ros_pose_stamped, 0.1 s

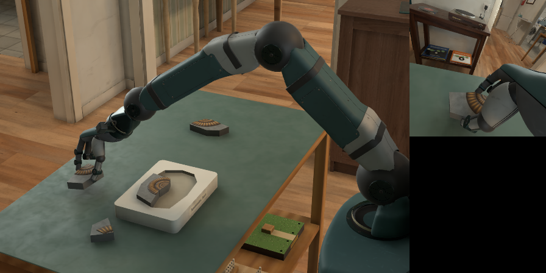R 744 59 47, 16 35 -92, 91 -42 0, 32, tips 15 14 124, 15 77 125, 6 45 63. Base. Camera -98 1212 882, 37 -80 -47, -91 -41 -2
pose: {position: {x: 0.7440, y: 0.0595, z: 0.0470}, orientation: {x: -0.825, y: -0.530, z: -0.163, w: 0.105}}
gripper: {position: 0.0321}
thumb: {thumb_x: 0.0147, thumb_y: 0.0137, thumb_z: 0.1242}
index: {index_x: 0.0154, index_y: 0.0770, index_z: 0.1252}
middle: {middle_x: 0.0062, middle_y: 0.0448, middle_z: 0.0629}
base: {forward: 0.0000, left: 0.0000, turn_left: 0.000}

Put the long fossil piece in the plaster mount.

pose: {position: {x: 0.7387, y: 0.0595, z: 0.0519}, orientation: {x: -0.825, y: -0.530, z: -0.164, w: 0.106}}
gripper: {position: 0.0171}
thumb: {thumb_x: 0.0159, thumb_y: 0.0243, thumb_z: 0.1231}
index: {index_x: 0.0162, index_y: 0.0661, index_z: 0.1244}
middle: {middle_x: 0.0062, middle_y: 0.0448, middle_z: 0.0628}
base: {forward: 0.0001, left: 0.0000, turn_left: 0.000}
